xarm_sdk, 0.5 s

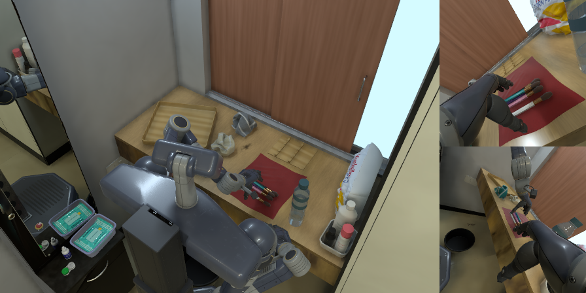R 261 -180 913, 17 22 -96, 60 75 27, 96, tips 15 -12 123, 21 106 124, 4 106 125, -13 107 122, -28 104 102. L 476 36 879, 23 -1 -97, -97 4 -23, 94, tips 15 8 124, 21 -101 126, 4 -101 125, -13 -101 122, -28 -101 104. Base. Camera -453 -498 2235, 55 43 -72, 60 -80 -1
right.set_servo_cartesian([261.1, -180.3, 913.1, 164.2, -0.3, 141.3])
right.set_gripper_position(850)
right.move_thumb(14.9, -12.0, 123.1)
right.move_index(21.1, 105.6, 124.2)
right.move_middle(4.0, 106.3, 125.3)
right.move_ring(-12.5, 106.7, 121.6)
right.move_little(-28.1, 104.4, 102.2)
left.set_servo_cartesian([476.1, 36.4, 879.3, -166.5, -0.3, -92.4])
left.set_gripper_position(832)
left.move_thumb(14.7, 7.6, 124.3)
left.move_index(21.5, -101.5, 125.7)
left.move_middle(4.0, -101.1, 125.3)
left.move_ring(-12.5, -101.2, 121.9)
left.move_little(-28.0, -101.2, 104.0)
base.move(0.0, 0.0, 0.0)

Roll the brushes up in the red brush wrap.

right.set_servo_cartesian([274.4, -208.8, 923.1, 166.3, -0.3, 137.3])
left.set_servo_cartesian([431.3, 29.2, 859.4, -153.7, 0.0, -90.5])
left.set_gripper_position(830)
left.move_thumb(14.7, 7.9, 124.8)
left.move_index(21.4, -101.4, 125.8)
left.move_middle(4.1, -101.3, 125.3)
left.move_ring(-12.5, -101.5, 121.9)
left.move_little(-27.8, -100.3, 104.3)
